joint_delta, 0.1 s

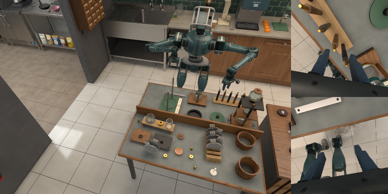R joints 85 59 -72 136 98 -101 78, 310 -204 257, 1 0 -100, -1 -100 0, 65. L joints 114 63 -120 105 -83 78 -99, 443 331 202, 1 0 -100, 68 -74 1, 44. Torso joints 398. Base. Camera 1882 36 1480, -65 -24 -73, -29 95 -5

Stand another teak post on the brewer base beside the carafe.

R500500500500499500500500 L513516479498501499505500 B500500500
